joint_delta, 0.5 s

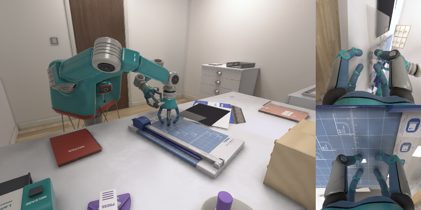R joints 115 44 -110 83 -62 66 129, 547 -160 31, 1 1 -100, -22 98 1, 40, tips 0 -27 123, 27 0 123, 0 27 123, -27 0 123. L joints 89 50 -89 139 -163 72 140, 444 45 49, 72 -45 -53, 69 41 59, 40, tips 0 27 123, 26 0 123, 0 -26 123, -27 0 123. Torso joints 253. Camera 656 -879 376, -21 92 -34, 97 23 1

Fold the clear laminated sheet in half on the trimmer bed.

R507526491555488484524499t500500500i499500501m500500500r500500500 L501500500500501500500500t500500500i500500500m500500500r500500500
